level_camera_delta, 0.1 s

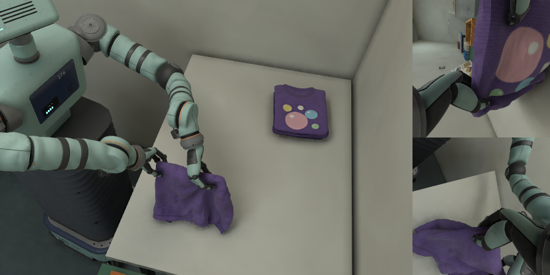R -127 851 540, 46 86 -22, 25 11 96, 5, tips 14 33 103, 18 49 104, 3 52 104. L 11 845 505, 60 79 -15, 25 0 97, 4, tips 12 -31 104, 18 -48 106, 4 -48 105. Base. Camera 1018, 0 79 62, 100 0 0

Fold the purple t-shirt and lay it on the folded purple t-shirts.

R504510513497500500495t500510496i499493498m500498499 L504510513499500502496t502486495i499512495m500506497 B500500500
